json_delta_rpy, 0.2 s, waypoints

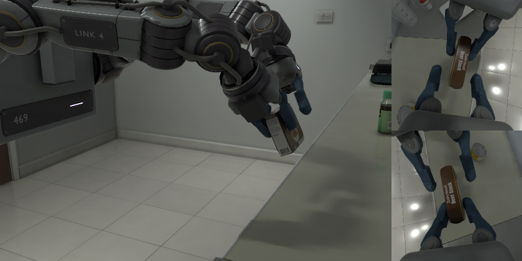R 590 -26 178, 34 59 -73, 90 1 43, 23. L 586 29 185, 35 -59 -73, -91 -1 -42, 56. Base. Camera 766 -652 342, -44 86 -26, 89 45 -1

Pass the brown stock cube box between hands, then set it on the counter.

{"right": {"position": {"x": 0.0, "y": 0.1, "z": 0.3}, "rotation": {"roll": 0.1, "pitch": 0.0, "yaw": 0.0}, "grip": 0.28}, "left": {"position": {"x": 3.2, "y": -6.2, "z": -7.0}, "grip": 0.30}, "base": {"forward": -0.1, "left": -0.1, "turn_left": 0.0}}
